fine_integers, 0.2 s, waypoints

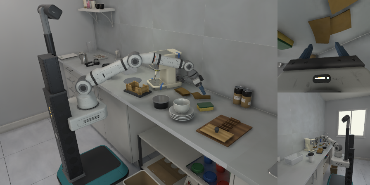R 758 -480 55, 38 -34 -86, 66 75 0, 78. Base. Camera -471 -1466 758, 51 75 -41, 81 -58 -6
75836,-48039,5508,9266,24562,-2602,7782,0,0,0

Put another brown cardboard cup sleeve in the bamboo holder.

75701,-48442,2822,9586,24678,-2555,7782,13,0,0
